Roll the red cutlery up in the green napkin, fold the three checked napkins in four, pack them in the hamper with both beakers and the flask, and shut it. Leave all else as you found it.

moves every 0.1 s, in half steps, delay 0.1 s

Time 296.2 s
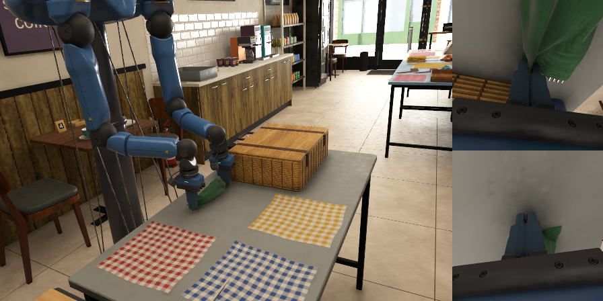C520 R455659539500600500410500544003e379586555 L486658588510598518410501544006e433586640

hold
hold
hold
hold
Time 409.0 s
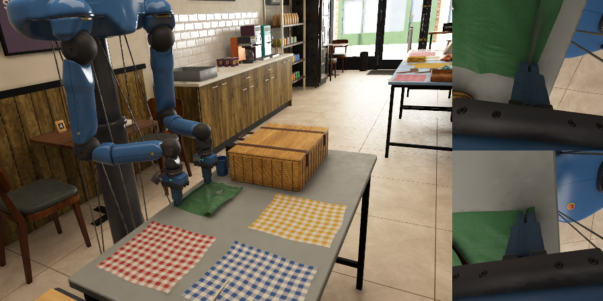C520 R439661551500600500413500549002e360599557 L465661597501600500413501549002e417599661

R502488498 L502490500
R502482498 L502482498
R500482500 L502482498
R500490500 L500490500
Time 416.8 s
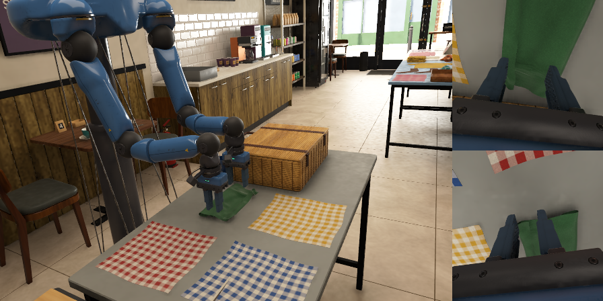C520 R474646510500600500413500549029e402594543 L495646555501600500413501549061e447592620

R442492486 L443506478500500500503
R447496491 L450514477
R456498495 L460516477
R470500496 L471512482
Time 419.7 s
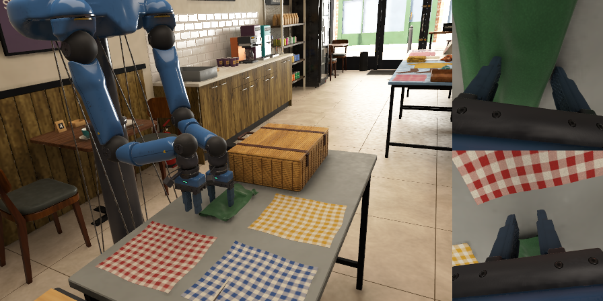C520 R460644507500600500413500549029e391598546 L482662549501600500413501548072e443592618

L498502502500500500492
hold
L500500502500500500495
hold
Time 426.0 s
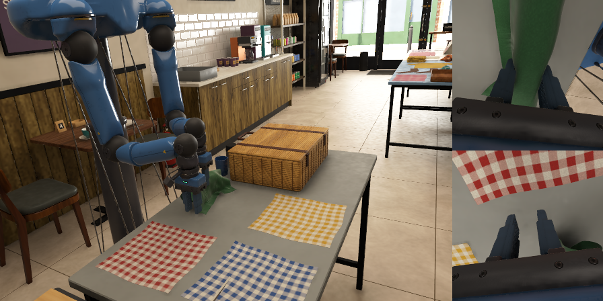C520 R460644507500600500413500549029e391598546 L462645560501600500413501548034e433598633

L472486517498500498500
L472486515
L470488516498500498500
L472490517498500498500
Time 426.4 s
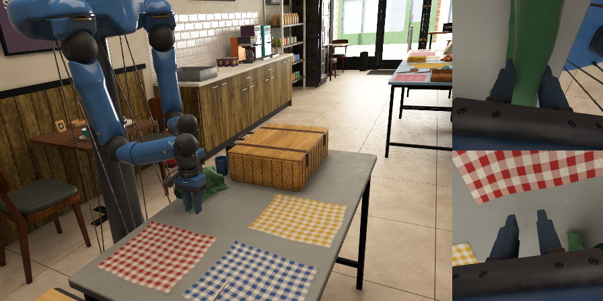C520 R460644507500600500413500549029e391598546 L455642564503600499413503548034e429599639

L472492517498500498500
L470492514498500498500
L470492516498500498500
L472490517498500498500
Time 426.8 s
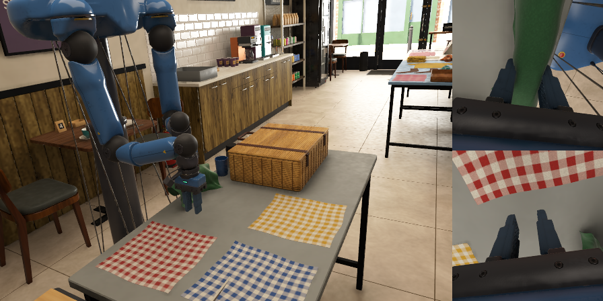C520 R460644507500600500413500549029e391598546 L450641567505600497413506548034e427600643

L472492517499500496500
L472492515
L475492513498500498500
L479494510
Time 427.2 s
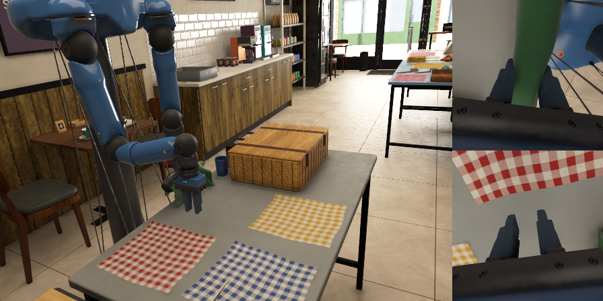C520 R460644507500600500413500549029e391598546 L443639570508600496413509548034e426600649

L488496508
hold
hold
hold
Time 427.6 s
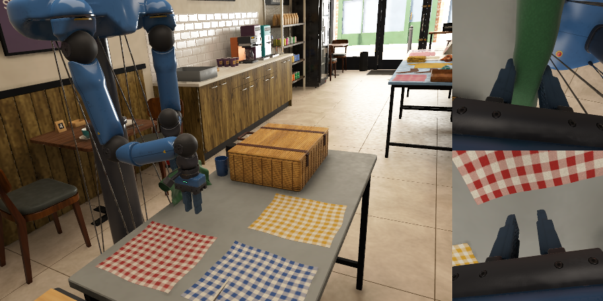C520 R460644507500600500413500549029e391598546 L441638572508600496413509548034e425600650

hold
hold
hold
hold
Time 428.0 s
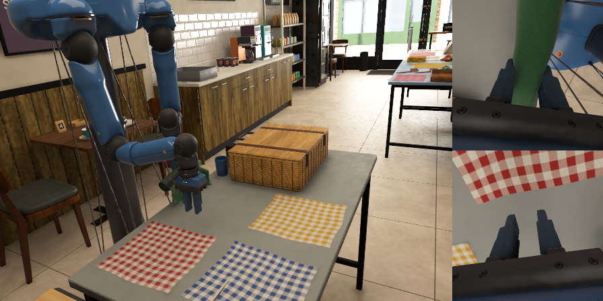C520 R460644507500600500413500549029e391598546 L441638571508600496413509548034e425600650

hold
hold
L500500498
L507504495
L514508493
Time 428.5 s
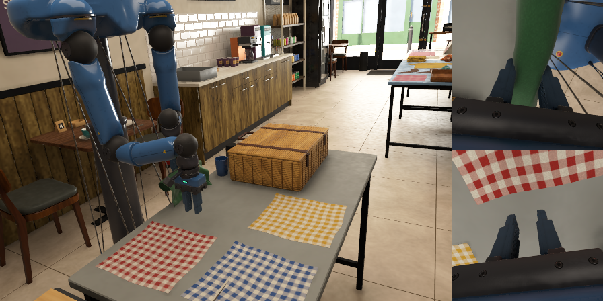C520 R460644507500600500413500549029e391598546 L442639571508600496413509548034e425600650

L519512490
L521514490502500502500
L521516490
L519516488
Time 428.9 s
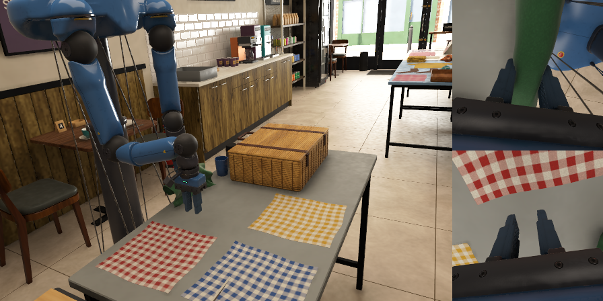C520 R460644507500600500413500549029e391598546 L446642569507600497413507548034e426600648

L519518490500500502500
L518520492502500502500
L519520490502500502500
L519520490
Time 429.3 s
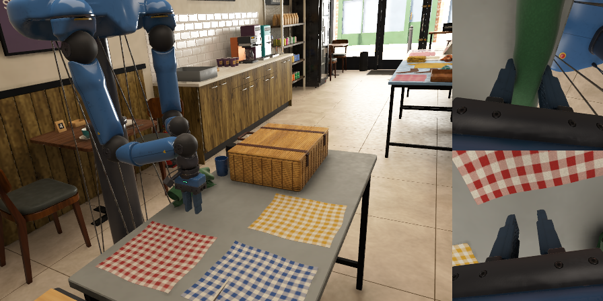C520 R460644507500600500413500549029e391598546 L450646567505600498413506548034e427600645

L519520490
L519520490502500502500
L517520489
L519520490
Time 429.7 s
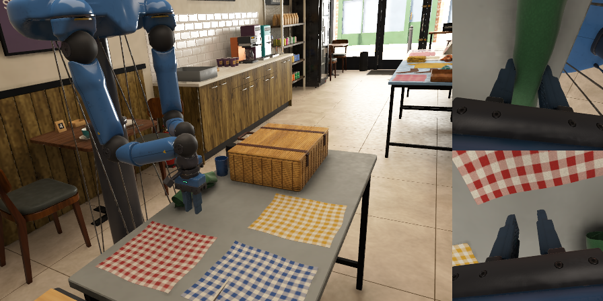C520 R460644507500600500413500549029e391598546 L454651564503600498413504549034e428600641

L518520492502500502500
L519520490
L519522490
L518522492500500502500
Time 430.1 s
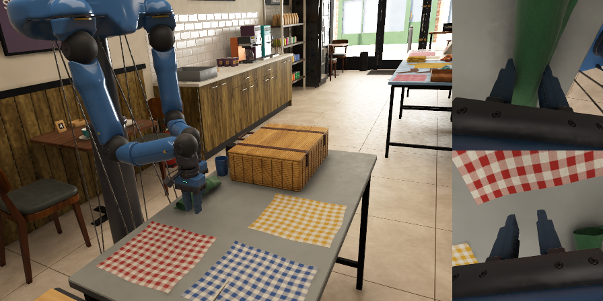C520 R460644507500600500413500549029e391598546 L459656562502600499413502549034e430599638

L516518491502500502500
L516516491
L514514493
L509512496
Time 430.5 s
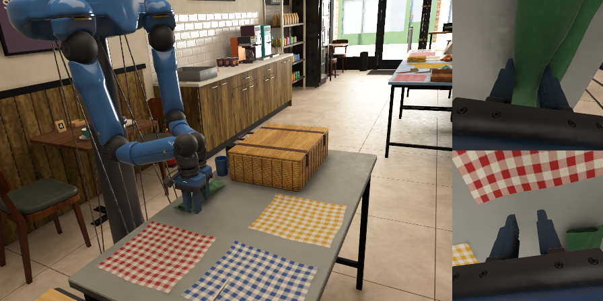C520 R460644507500600500413500549029e391598546 L462660560501600500413501549034e432598634

hold
hold
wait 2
L500500500500500500511
hold
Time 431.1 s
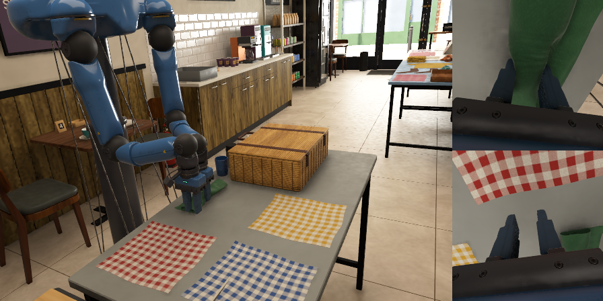C520 R460644507500600500413500549029e391598546 L463661559501600500413501549034e432598633

hold
hold
hold
hold
R500498500500500500505 L500494500
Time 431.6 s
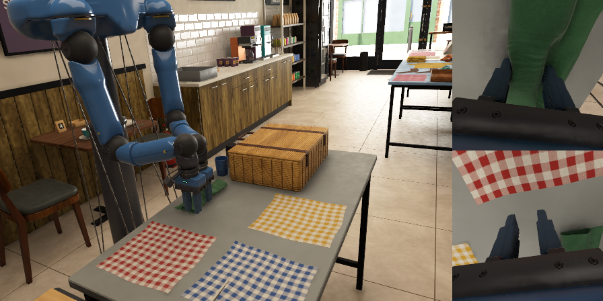C520 R460644507500600500413500549029e391598546 L463661559501600500413501549045e432598633

R500496500 L500484500
R500494502500500500507 L500476500
R502492502 L500468502
R503490505 L506462501
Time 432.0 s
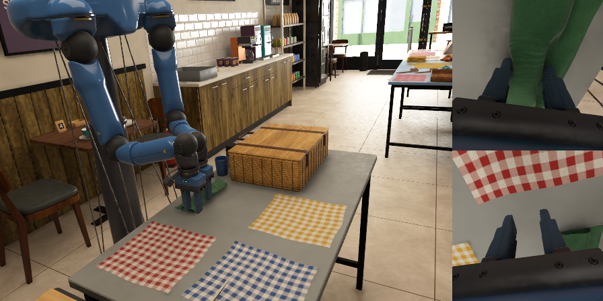C520 R461644507500600500413500549036e392598546 L463658559501600500413501549045e432598633

R507486508 L516458499
R509486508 L531458498500500500497
R509484508 L545460499
R508484510 L553462499
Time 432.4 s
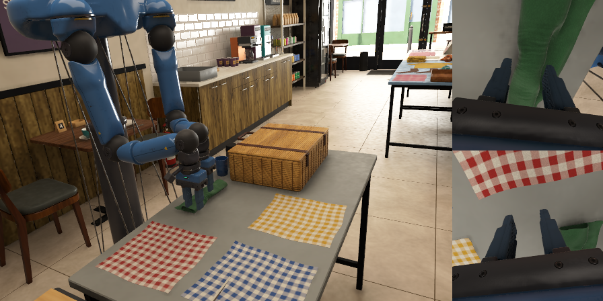C520 R462641509500600500413500549036e392597546 L467649559501600500413501549045e433598632

R508486510 L555462499
R507490508 L551464499500500500495
R505490505 L545468499
R505492505 L537474500
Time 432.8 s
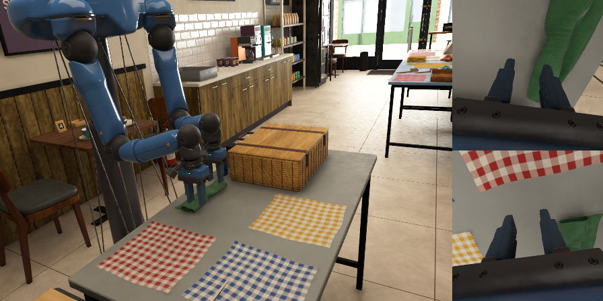C520 R463638511500600500413500549036e394597546 L479641559501600500413501549037e439596627

R503494505 L525482499
R502496502 L514490501
hold
hold
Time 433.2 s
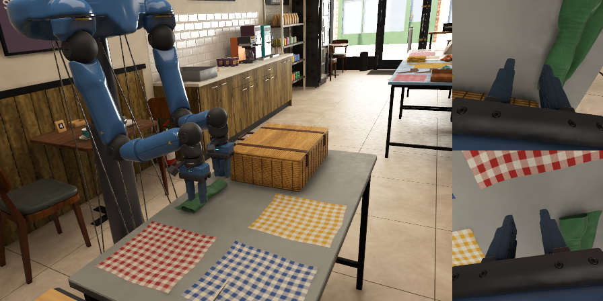C520 R464637512500600500413500549036e394597546 L485637559501600500413501549037e442595625

hold
B502498500
B509492500
L500500498 B517485500
B524479499
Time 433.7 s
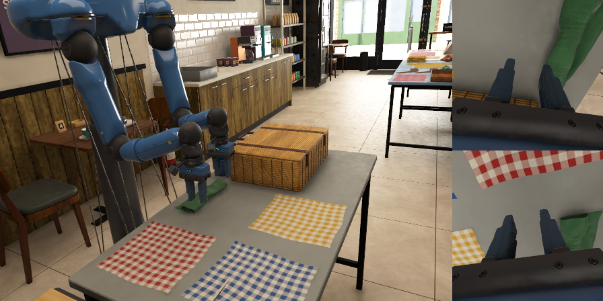C520 R465636510500600500413500549036e395597544 L485637558501600499413501549037e442595623

B526476499
B525478499
B519483500
B510491500
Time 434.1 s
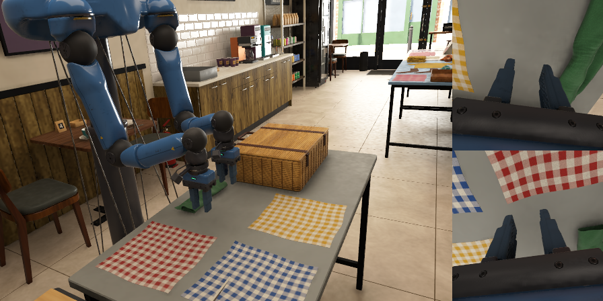C520 R470637495500600500413499549036e400597530 L490637542501600500413501549037e447595609

hold
hold
hold
hold
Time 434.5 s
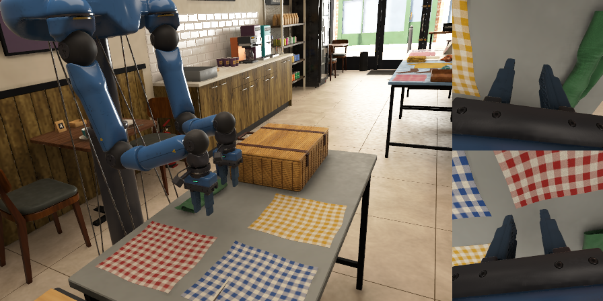C520 R471637493500600500413500549036e401597527 L491637540501600500413501549037e448595606

hold
hold
hold
hold
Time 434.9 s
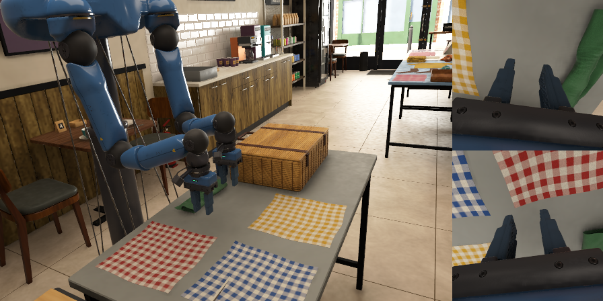C520 R471637492500600500413500549036e401597527 L491637540501600500413501549037e448595606

hold
hold
R504500501 L504500501500506500497
R510502502500500500497 L510502502500512500495
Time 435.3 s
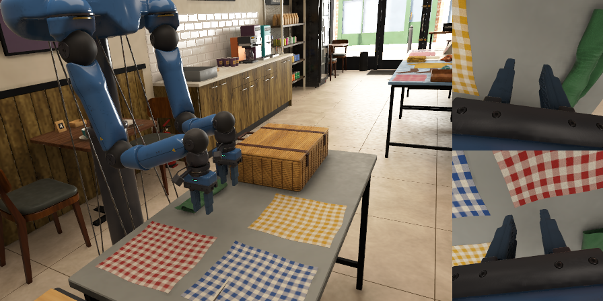C520 R471637493500600500413500549036e401597527 L491637540501600500413501549037e448595606

R513502505 L517502506500516500500
R517502508 L523502509500522500500
R520502510 L527502510500528500500
R524502513500500500494 L528502512500532500495
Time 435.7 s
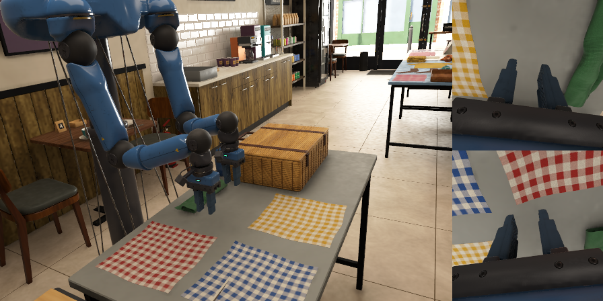C520 R473637494500600500413500549033e403596526 L495637541501600500420501560032e450595606

R528502514 L530502512500534500500
R532504513500500500496 L529504510500534500497
R536504516 L529504510500534498500
R537504518500500500496 L530502512500534498497
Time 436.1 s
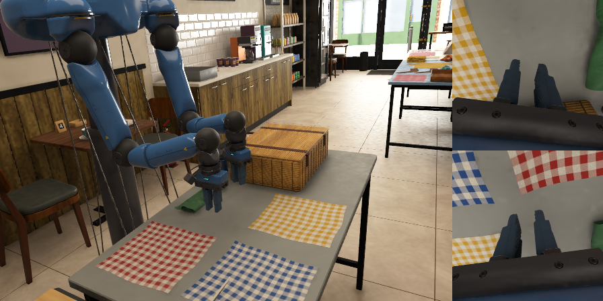C520 R479638497499600500413500549023e407595526 L501638544500600499437501578024e452594606

R537504516 L530502512500532500500
R537504518500500498496 L530502511500532500497
R539504518 L530502511500534500500
R539506517500500500496 L528504512502534500497
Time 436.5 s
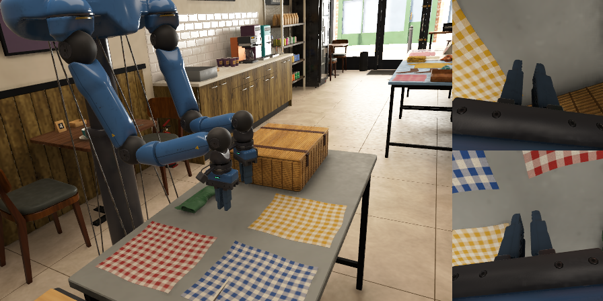C520 R488639500500600500413500549015e413593526 L508639546501600499459501591018e455593605

R538510514 L528504512502532498500
R536514514 L530504511500532498497
R536518514 L530506511500534500500
R535520509500500498497 L532508511500534500497
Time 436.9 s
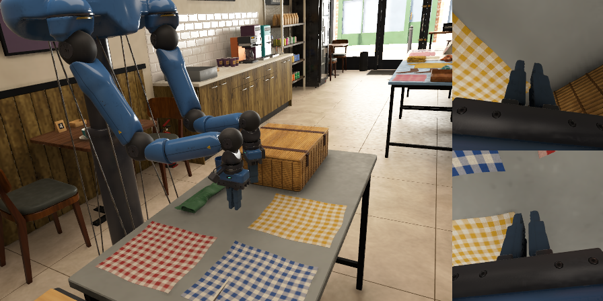C520 R496642504499600500413499549011e420590526 L514640549501600500484500599012e458592605

R533522507 L533512509500532500500
R531524507 L535516509500532500500
R529522506500500500500 L535520509500534500500
R525522505500500500495 L535522507500534498500
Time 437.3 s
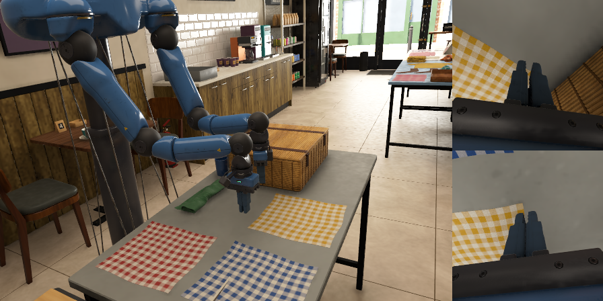C520 R505648506500600500413500549005e428585525 L523643551500600500513500599008e464590604

R522520505 L538526506500534498500
R520518502 L538530506500532500492
R516514501 L536528505500528500500
R512510502 L530526504500524500500
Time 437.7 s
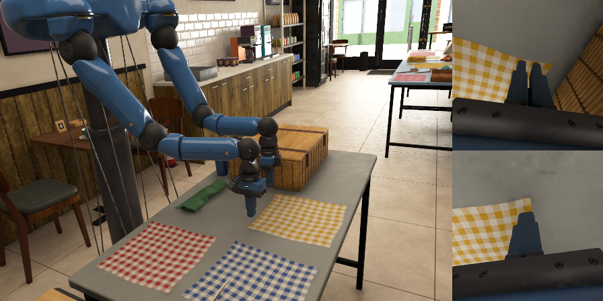C520 R509652507499600500413500549000e432582525 L530649552500600500535500594008e468588602

R508508502 L522518503500518498500
R506504501 L514510501500512498500
R502502502 L506504501
hold
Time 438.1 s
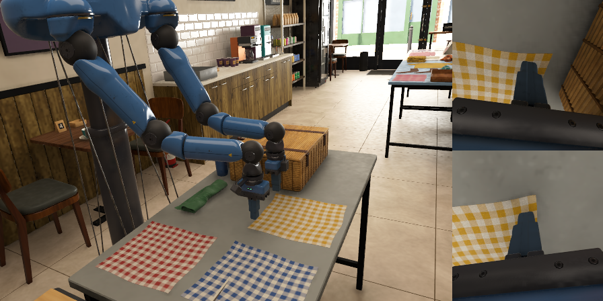C520 R511654507500600500413500549000e435580524 L536653553501600500548500588000e472585601

hold
hold
R500508500 L500508502
R500514498 L500516502
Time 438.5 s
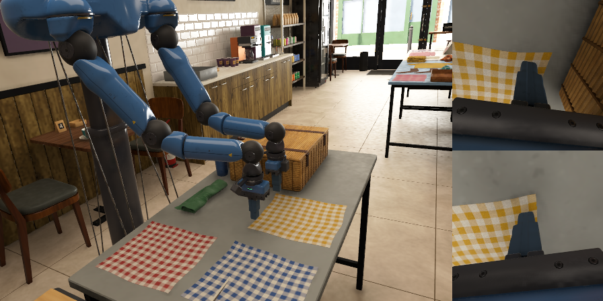C520 R511654507500600500413500549000e435580524 L536653553501600500549499587000e472585601

R498518498 L502518500
R500518498 L502518500
R500518500 L502520500
R498518500 L500520500
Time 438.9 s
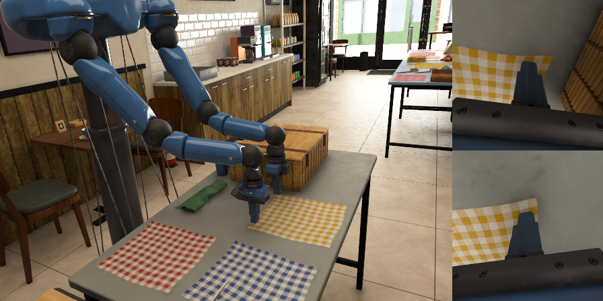C520 R511658507500600500413500549000e436579524 L536657553501600500548499587000e473584601

R498518500 L500518500
R500514500 L500514502
R500508500 L500508502
hold
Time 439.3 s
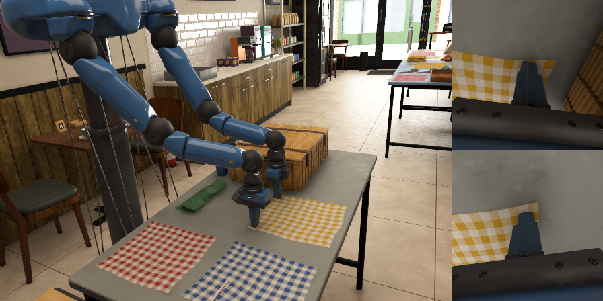C520 R511661507500600500413500549000e437578524 L536661553501600500548499587000e474584600

L500502500
R498504500
R496504499 L498502500
R485504501 L487502501
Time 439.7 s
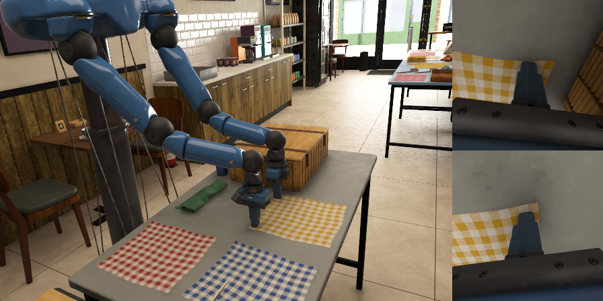C520 R511661507500600500413500549000e437578524 L536661553501600500548500587000e474584600

R473504502 L475502503
R462504504 L464502505
R456504505 L458502505
R456504505 L458502503
